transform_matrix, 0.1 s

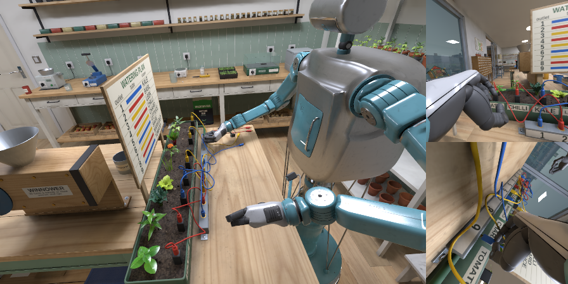R 545 -254 74, 96 -21 -20, 21 98 1, 0, tips 16 37 107, 19 54 109, 6 44 65. L 442 334 171, 63 -43 -65, -76 -50 -41, 12, tips 17 -28 106, 17 -66 108, 6 -44 74. Base. Camera 481 696 652, 1 -84 -54, -100 3 -7
right matrix: -0.196 0.211 0.958 0.545 0.048 0.978 -0.205 -0.254 -0.980 0.006 -0.201 0.074; gripper: 0.000; thumb: 0.016 0.037 0.107; index: 0.019 0.054 0.109; middle: 0.006 0.044 0.065
left matrix: 0.149 -0.762 0.631 0.442 -0.750 -0.503 -0.430 0.334 0.644 -0.409 -0.646 0.171; gripper: 0.012; thumb: 0.017 -0.028 0.106; index: 0.017 -0.066 0.108; middle: 0.006 -0.044 0.074
base: 0.000 0.000 0.000

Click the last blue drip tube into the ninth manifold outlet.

right matrix: -0.206 0.215 0.955 0.543 0.047 0.977 -0.210 -0.257 -0.977 0.001 -0.212 0.057; thumb: 0.021 0.059 0.092; index: 0.023 0.034 0.093; middle: 0.006 0.044 0.063
left matrix: 0.150 -0.762 0.630 0.443 -0.750 -0.503 -0.429 0.334 0.644 -0.408 -0.647 0.170; thumb: 0.017 -0.027 0.106; middle: 0.006 -0.044 0.073
